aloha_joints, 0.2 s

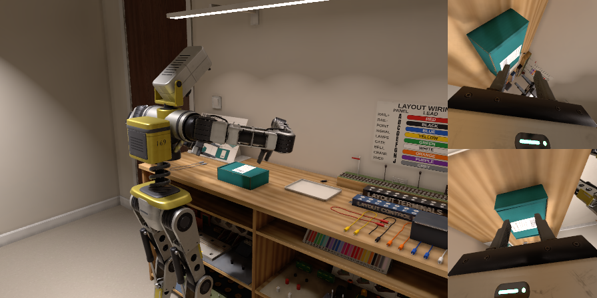R joints 76 50 -78 94 100 -76 -51, 475 -167 149, -1 42 -91, -100 -2 0, 50. L joints 60 68 -93 137 -7 -30 6, 404 101 156, 68 -63 -38, 50 1 87, 50. Torso joints 472. Base. Camera -815 -1179 647, 68 68 -26, 70 -71 -1
[1.045, 1.192, -1.628, 2.383, -0.127, -0.515, 0.100, 0.46, 1.328, 0.869, -1.355, 1.639, 1.746, -1.321, -0.882, 0.46, 0.472, 0.000, 0.000, 0.000]

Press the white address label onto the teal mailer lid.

[1.045, 1.193, -1.628, 2.381, -0.127, -0.512, 0.101, 0.46, 1.324, 0.735, -1.366, 1.547, 1.706, -1.303, -0.844, 0.17, 0.472, 0.000, 0.000, 0.000]
